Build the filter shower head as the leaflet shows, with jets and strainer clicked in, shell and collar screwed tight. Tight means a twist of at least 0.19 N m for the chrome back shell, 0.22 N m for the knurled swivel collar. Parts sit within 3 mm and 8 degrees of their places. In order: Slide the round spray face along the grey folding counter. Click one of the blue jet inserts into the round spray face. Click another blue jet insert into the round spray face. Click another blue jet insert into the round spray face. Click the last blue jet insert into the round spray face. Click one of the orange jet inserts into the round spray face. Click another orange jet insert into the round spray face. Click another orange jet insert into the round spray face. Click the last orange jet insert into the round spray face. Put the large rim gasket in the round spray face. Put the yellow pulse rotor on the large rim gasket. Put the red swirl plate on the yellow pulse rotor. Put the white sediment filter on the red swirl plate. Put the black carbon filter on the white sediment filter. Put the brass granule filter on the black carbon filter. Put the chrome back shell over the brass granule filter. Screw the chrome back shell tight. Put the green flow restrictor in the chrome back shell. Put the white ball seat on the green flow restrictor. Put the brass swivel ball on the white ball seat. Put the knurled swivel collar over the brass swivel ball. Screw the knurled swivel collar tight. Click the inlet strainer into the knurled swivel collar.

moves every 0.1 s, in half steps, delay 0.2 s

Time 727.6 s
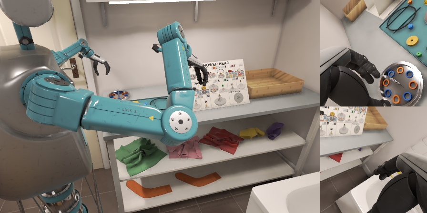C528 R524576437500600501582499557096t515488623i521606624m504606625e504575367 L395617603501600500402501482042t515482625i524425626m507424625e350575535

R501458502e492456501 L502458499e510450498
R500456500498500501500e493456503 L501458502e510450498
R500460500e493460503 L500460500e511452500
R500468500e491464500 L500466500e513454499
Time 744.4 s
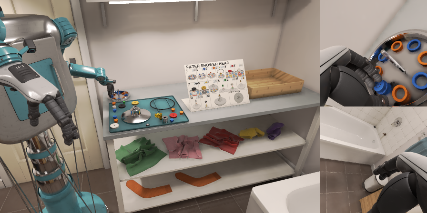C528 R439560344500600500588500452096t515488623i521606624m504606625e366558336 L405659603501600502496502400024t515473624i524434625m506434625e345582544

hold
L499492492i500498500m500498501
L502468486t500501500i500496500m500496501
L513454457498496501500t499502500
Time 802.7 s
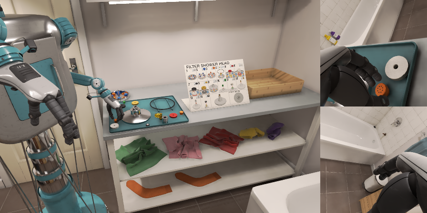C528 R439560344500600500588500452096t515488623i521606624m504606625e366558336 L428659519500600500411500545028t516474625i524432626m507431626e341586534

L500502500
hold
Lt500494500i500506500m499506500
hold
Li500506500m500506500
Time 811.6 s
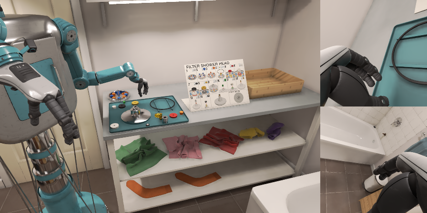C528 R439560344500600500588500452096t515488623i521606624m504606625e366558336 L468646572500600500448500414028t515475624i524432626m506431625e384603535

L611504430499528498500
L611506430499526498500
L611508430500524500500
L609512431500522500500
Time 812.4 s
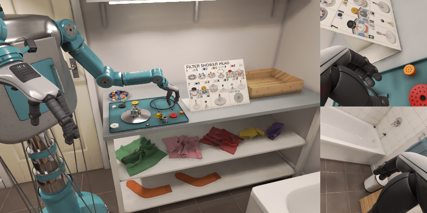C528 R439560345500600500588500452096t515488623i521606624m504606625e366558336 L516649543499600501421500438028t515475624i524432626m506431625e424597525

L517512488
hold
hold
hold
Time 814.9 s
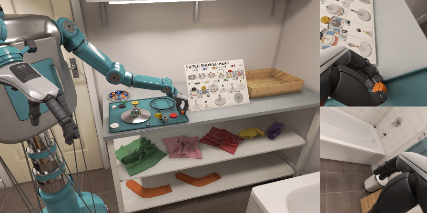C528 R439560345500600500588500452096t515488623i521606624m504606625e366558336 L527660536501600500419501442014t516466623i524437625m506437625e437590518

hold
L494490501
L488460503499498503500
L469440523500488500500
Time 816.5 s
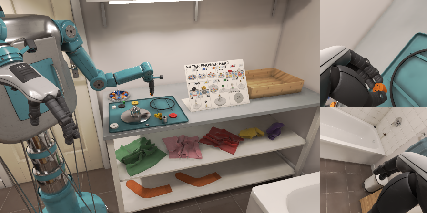C528 R439560344500600500588500452096t515488623i521606624m504606625e366558336 L477645576501600500506500400014t516466624i524438625m507437625e409603528

L396510586501428502500e502486534
L396514586501432502500e504482538
L398516585501438502500e504478542
L399520583501444502500e502474548
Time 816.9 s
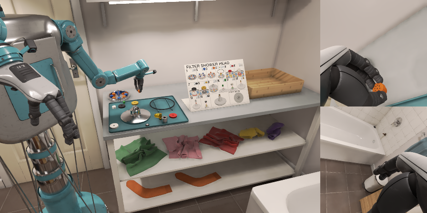C528 R439560344500600500588500452096t515488623i521606624m504606625e366558336 L456647594501600500556499417014t516466624i524438625m507437625e408601532

L403526581501452502500e500468553
L416530571500462500500t500479492i498512496m499512494
L438532552502476499500
L463526530503488501500
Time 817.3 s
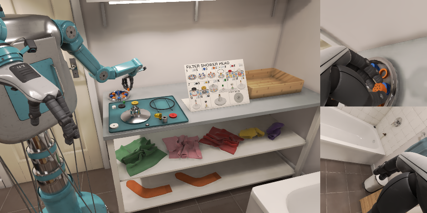C528 R439560344500600500588500452096t515488623i521606624m504606625e366558336 L434651612500600500584500446014t516466624i524438625m507437625e409596542

L484512514
L495502504
hold
hold
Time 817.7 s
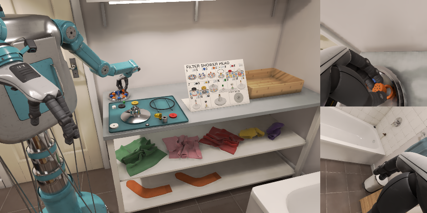C528 R439560345500600500588500452096t515488623i521606624m504606625e366558336 L425656620500600500590500457014t516466624i525439625m506437625e409591548

L499510503500498500500
L497520503
L498520501
L500514500
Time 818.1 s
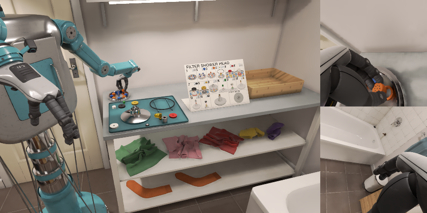C528 R439560344500600500588500452096t515488623i521606624m504606625e366558336 L425657620500600501590500457014t516467624i525439625m506437625e409591549

L500512500
L499514498
L498518496
L498520495498500501500
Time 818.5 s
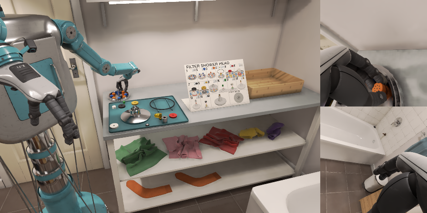C528 R439560344500600500588500452096t515488623i521606624m504606625e366558336 L425660620500600501590500457014t515467624i525439625m506437624e410590550

L498522495
L498522495
Lt500478491m500510496
hold
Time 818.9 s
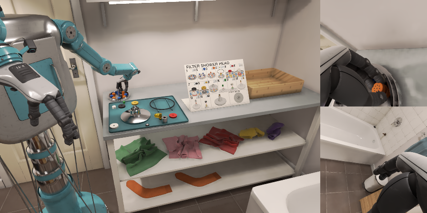C528 R439560344500600500588500452096t515488623i521606624m504606625e366558336 L425662620500600501590501457014t515467624i525439625m506438624e411589550

hold
L499506498
L500498500t500482494i498508498m500507498
L500498500t500494498i499503499m500503499
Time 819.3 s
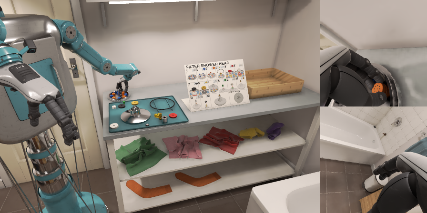C528 R439560344500600500588500452096t515488623i521606624m504606625e366558336 L425662620499600501590501457014t515468624i525439625m506438624e412588551

L500498500t500501500i500499500m500500499
Lt500501500m500499499
Lt500502500i500499500m500498500
Lt500502500i500498500m500498500
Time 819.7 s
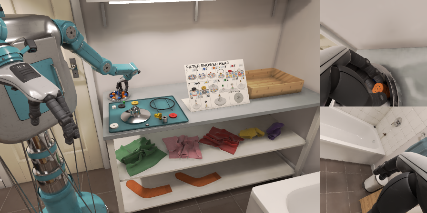C528 R439560345500600500588500452096t515488623i521606624m504606625e366558336 L425661620499600500590501457017t515469624i525438625m506437624e411589550

Lm500498500
hold
L500498500
L500488500
L500480500t500501500i500499500
L507478497i499498500m500500501
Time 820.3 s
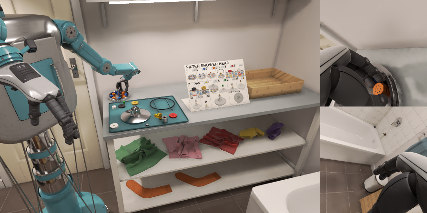C528 R439560344500600500588500452096t515488623i521606624m504606625e366558336 L425661620500600500590500457021t515471624i525435625m506435624e411589550

L513482494t500502500
L514492492m500499501
L510504493
L505514498
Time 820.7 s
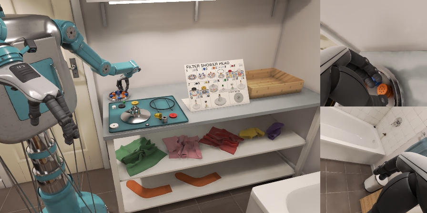C528 R439560344500600500588500452096t515488623i521606624m504606625e366558336 L426657619500600500590500457024t515472624i524434625m506434625e410590549

L502520499
L499522498
L498520496
L500522496
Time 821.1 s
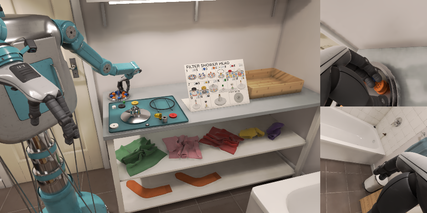C528 R439560344500600500588500452096t515488623i521606624m504606625e366558336 L427659619499600500590501457024t515473624i524434625m506434625e412590549

Lm500499501
Li501498501m501498502
hold
hold
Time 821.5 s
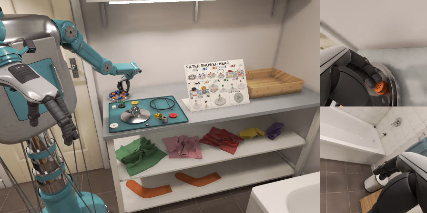C528 R439560344500600500588500452096t515488623i521606624m504606625e366558336 L427659619499600502590502457024t515473624i523435625m506434624e412589550

L500520496i501497501m500497502
L500504496
L502476495
L519456478497506497500i500499500m500500501
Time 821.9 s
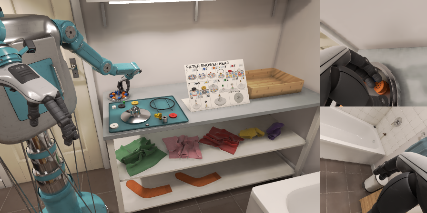C528 R439560344500600500588500452096t515488623i521606624m504606625e366558336 L427659619499600501590502457024t515473624i524434625m506434625e412589549

L552448450499516498500t501494499i499504499m500505498
L577460423500526500500t501485496i498509498m500509496
L589476414500534500500t500500501i500501500m500502499
L591488411498540501500t500496499i500503499m500504499
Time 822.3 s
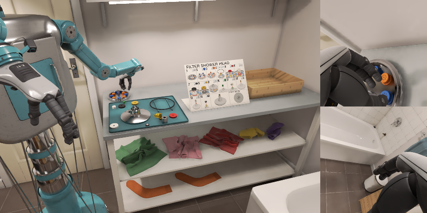C528 R439560344500600500588500452096t515488623i521606624m504606625e366558336 L434651611500600500587500451021t515470623i524434625m506435625e410594544

L593492410498544501500t499506502i501498501m500497502
L593496410500546500500t500498500i500501500m500501500
L593500410499548498500t500504501i500498501m500497501e507512462
L591502411497548499500t500503501
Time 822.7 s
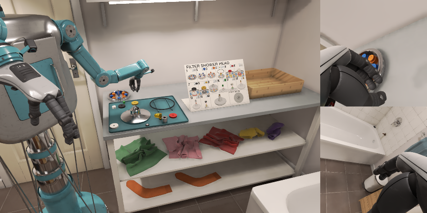C528 R439560345500600500588500452096t515488623i521606624m504606625e366558336 L454648593499600501568501427015t515467623i524437625m506438625e412600532

L591504411497548499500
L591506411499546498500
L591508411499544498500
L590512413500540500500
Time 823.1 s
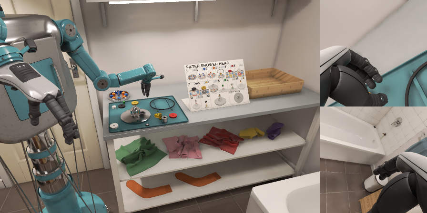C528 R439560345500600500588500452096t515488623i521606624m504606625e366558336 L473648574500600500539500408020t515470624i524436625m506436625e414602524

L588516417500536500500
L575520427499528498500
L557524446499516498500
L534520467499508498500
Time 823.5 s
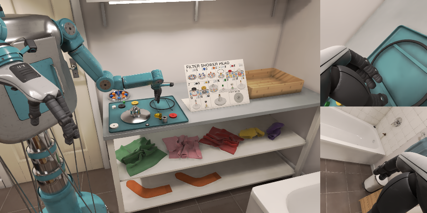C528 R439560345500600500588500452096t515488623i521606624m504606625e366558336 L492651555499600501512501401020t515471624i524436625m506436625e422600516

L514510487
hold
hold
L500514500498500501500
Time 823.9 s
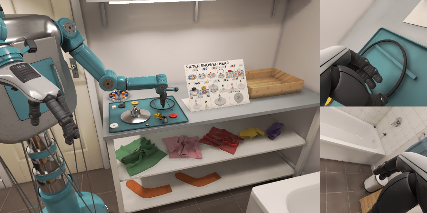C528 R439560345500600500588500452096t515488623i521606624m504606625e366558336 L498654549500600500506500400020t515471624i524436625m506436625e427598513

L501528497
L501530497
L500526500
L498520501
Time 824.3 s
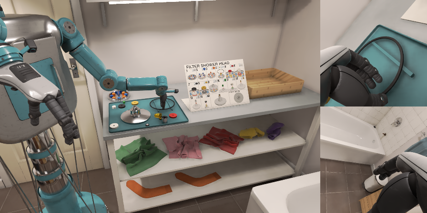C528 R439560345500600500588500452096t515488623i521606624m504606625e366558336 L498658549500600500506500400020t515471624i524436625m506436625e428598513

L500514500
hold
hold
hold
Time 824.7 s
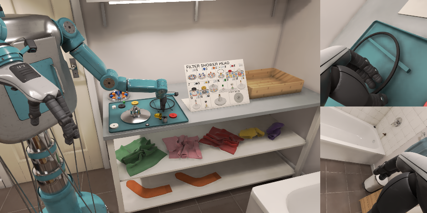C528 R439560345500600500588500452096t515488623i521606624m504606625e366558336 L498662549500600500506500400020t515471624i524436625m506436625e429597513

Lt500495500i500505500m500505500
hold
Lt500495500i500505500m500505500
Lt500495500i500505500m500505500
Lt500496500i500505500m500505500
Lt500495500i500506500m500505500
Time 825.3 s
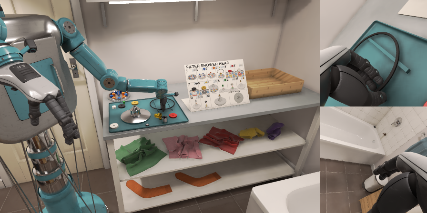C528 R439560344500600500588500452096t515488623i521606624m504606625e366558336 L498662549500600500506500400011t515466624i524440625m506441625e429597513

Lt500495500i500506500m500505500
Lt500497499i500502499m500502499
Lt501490496i499504498m499505497
L500502500t502483493i498506497m499508495
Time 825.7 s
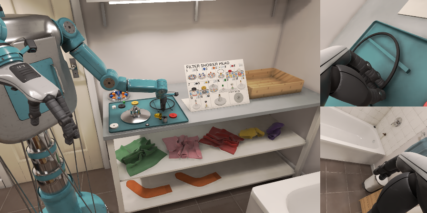C528 R439560345500600500588500452096t515488623i521606624m504606625e366558336 L498662549500600500506500400002t515463625i524446626m507445626e429597513

Lt502481492i498507497m499509495
Lt502481492i498508496m499510495
Lt502482493
hold
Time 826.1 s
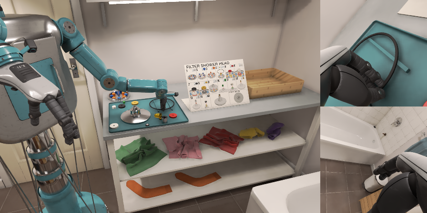C528 R439560344500600500588500452096t515488623i521606624m504606625e366558336 L498662549500600500506500400000t515461624i524447625m506445625e429597513

Li498508497
L500494500
L500472500
L495446502
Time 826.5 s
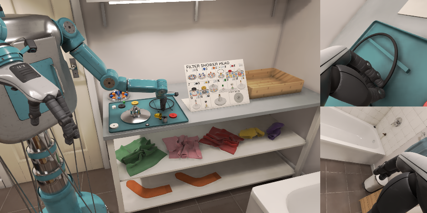C528 R439560345500600500588500452096t515488623i521606624m504606625e366558336 L498662549500600500506500400000t515461624i524447625m506445625e429597513

L466430517
L433430532500502500500e430534529
L410442543500504500500
L398458550500504500500
